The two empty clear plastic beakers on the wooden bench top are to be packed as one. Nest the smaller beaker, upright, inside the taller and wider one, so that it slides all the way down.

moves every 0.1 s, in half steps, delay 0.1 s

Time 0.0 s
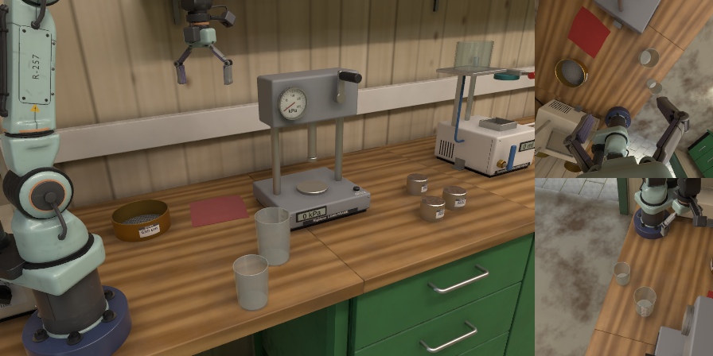C522 R468529443500600500593500463092e422485393

hold
R505512492497506502500
R511530481491518504500
R521558462484532508500
R530582447479546511500
R537602433475556516500
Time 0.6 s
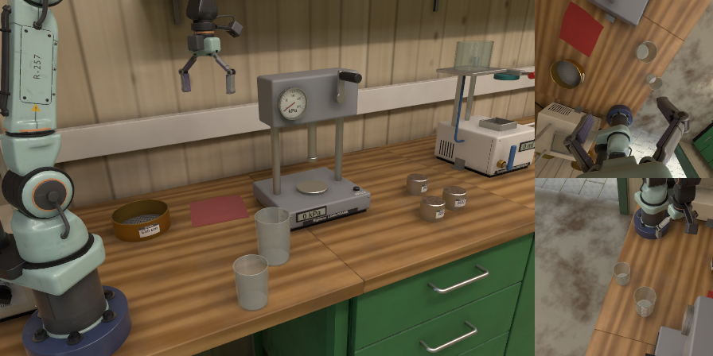C522 R470534439497600495589500454092e422485394

R540612426474562522500
R542616422475566524500
R542618422477566527500
R541618423478568529500
R541618423482568531500
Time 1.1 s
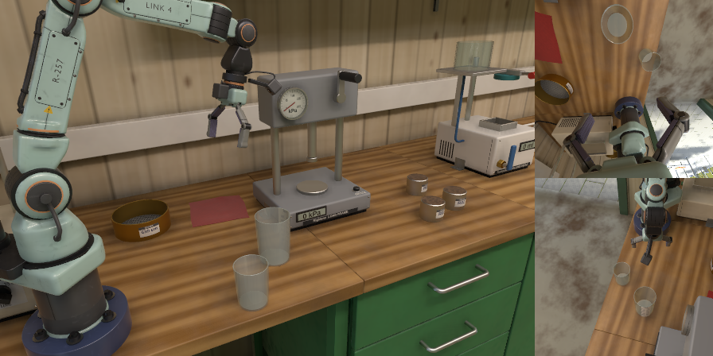C522 R479559423474595483557500418092e437490399

R542618425485566531500
R543618424487566532500
R542616425491566534500
R542614425494566535500
R536602434496558531500
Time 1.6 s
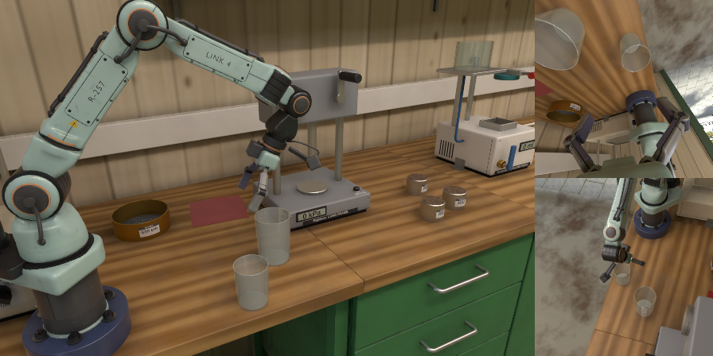C522 R487580410450586490519500402092e456500395

R530584447499546524500
R521560462499534517500
R514540474500524512500
R509524485
hold
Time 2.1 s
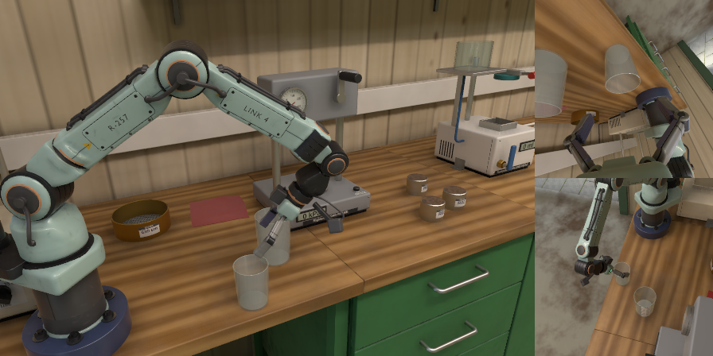C522 R492594401437577506491500400092e471515383

hold
hold
hold
R494514502500500500496
R487528502500500500491
R479542501
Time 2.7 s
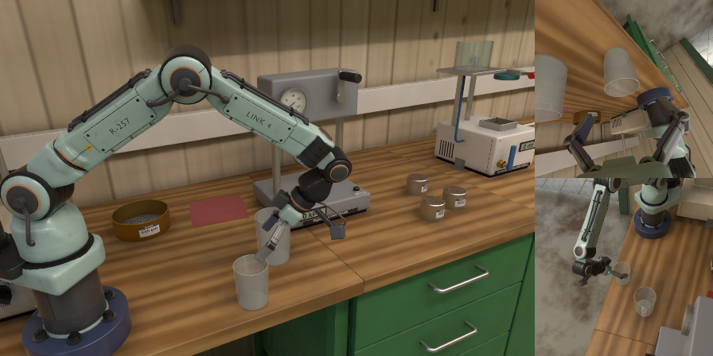C522 R493596400436577507489500401092e472516382

R478548503500500500490
R479546501
R482540502
R487526502
hold
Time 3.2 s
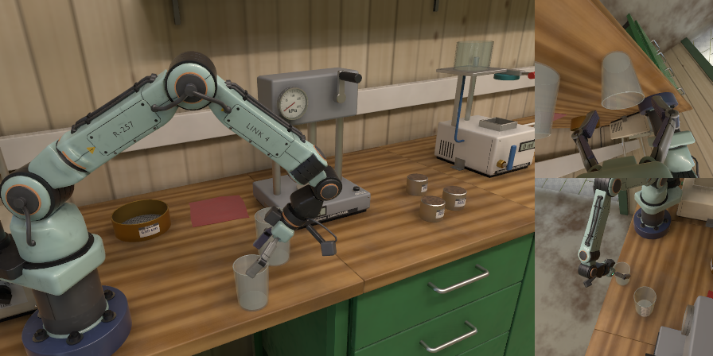C522 R489604401436577507489500401080e474519383

hold
hold
hold
R500500500500500500482
hold
hold
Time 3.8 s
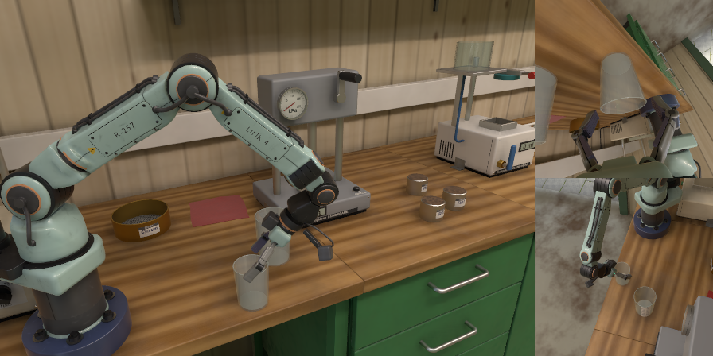C522 R488606401436577507489500401080e474519383

hold
hold
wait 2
R500500500500500500497
hold
hold
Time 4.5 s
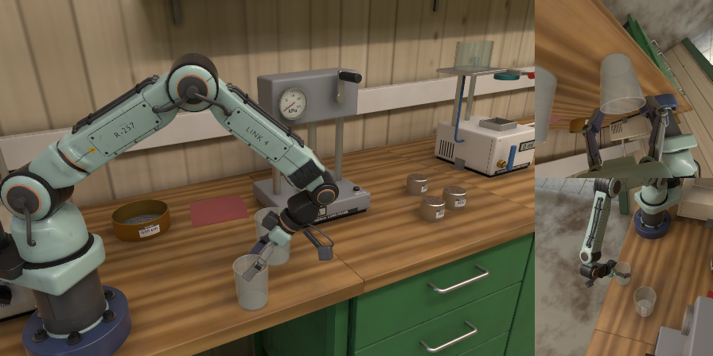C522 R488606401436577507489500401064e474519383

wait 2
R500480500500502500500
R501456502
R503424505500504500500
R505400511500506500500
R508386526500510500500
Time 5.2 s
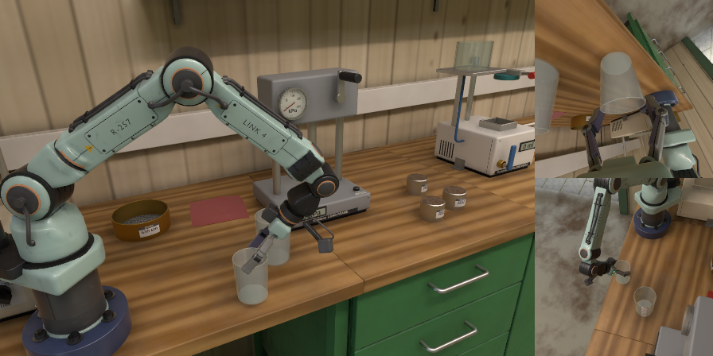C522 R488601401436577507488500401064e472516382

R514384543500514500500
R519394566500516500500
R527408585500518500500
R532430603501520502500
R536452613501522502500
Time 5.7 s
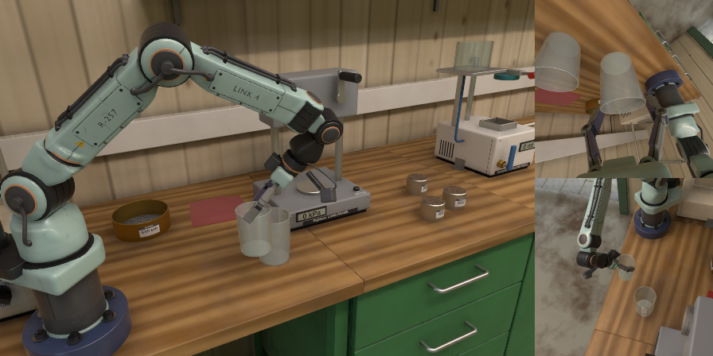C522 R491579411438577513479500402064e467510379

R534472614501520502500
R531488606500518500500
R525496586500514500500
R520502563500512500500
R513502542
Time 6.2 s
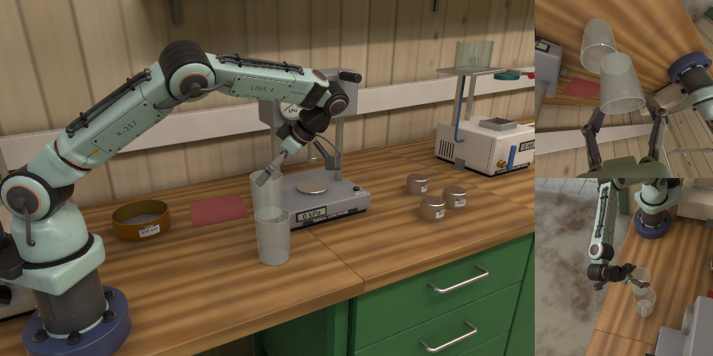C522 R497573432439577521467499406064e472517386

R508502526
hold
hold
hold
hold
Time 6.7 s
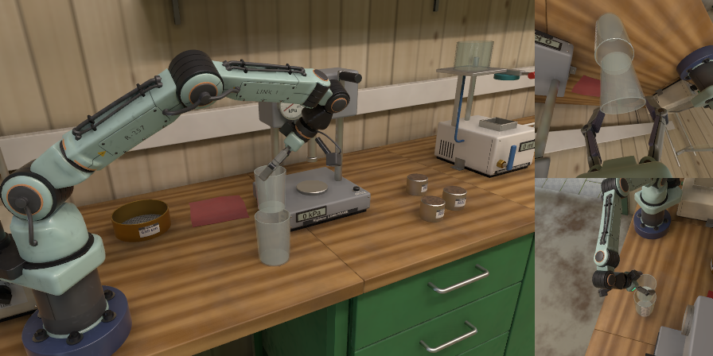C522 R499573438440577523464500407064e474519390

R502516499
R502532499
R502550499
R500560500
R500570500
R500574500
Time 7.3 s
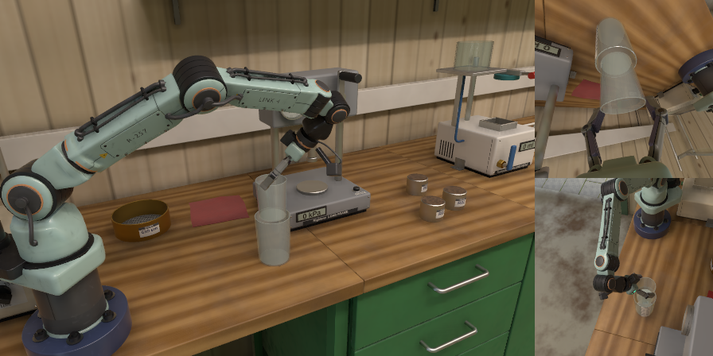C522 R499580438440577523464500407064e475522390

R500572500
R500566500
R500556500
R500544500
R500528500
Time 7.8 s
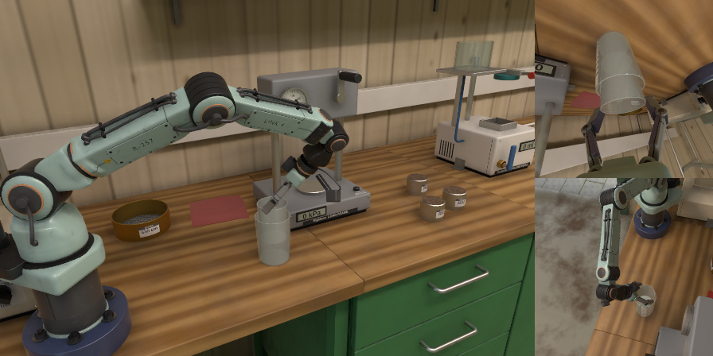C522 R499593438440577523464500407064e478528391

hold
R500506500
hold
hold
hold
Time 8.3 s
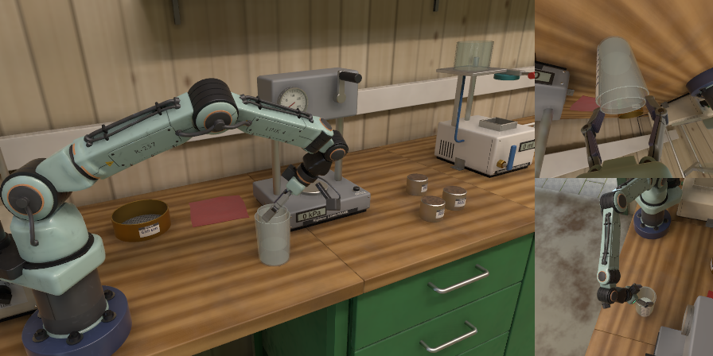C522 R499597438440577523464500407064e478530391

R500500500500500500512
hold
hold
hold
hold
hold
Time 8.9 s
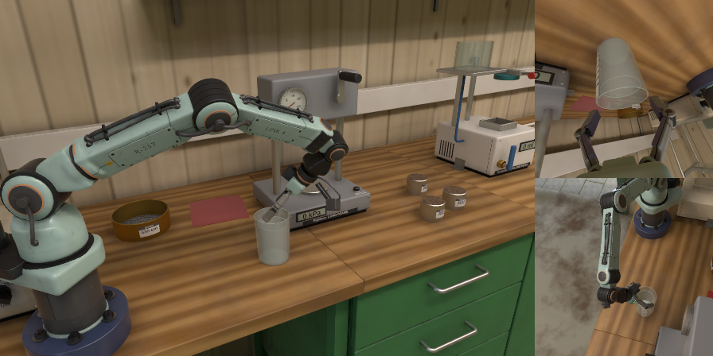C522 R499597438440577523464500407076e478530391

R502490499500500500507
R507476496
R516454492500502500507
R528436489
R538424485
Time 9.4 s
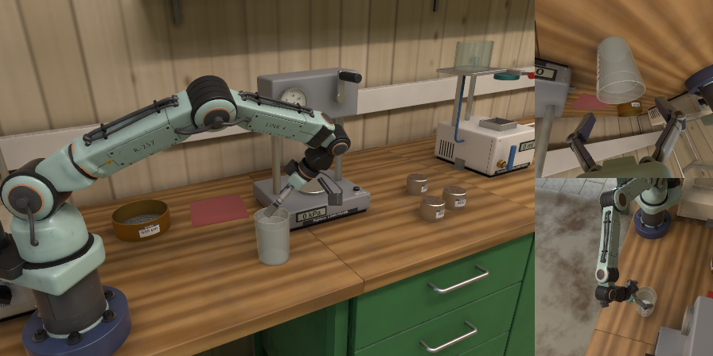C522 R500593437440577523464500407089e478529391

R543422482
R541430483500498500503
R535442484
R524460489
R513478494500500500500
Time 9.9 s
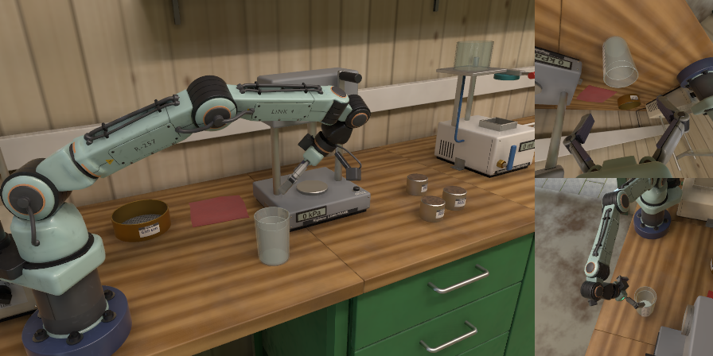C522 R508579434440577523464500407092e478529393

hold
hold
hold
hold
hold
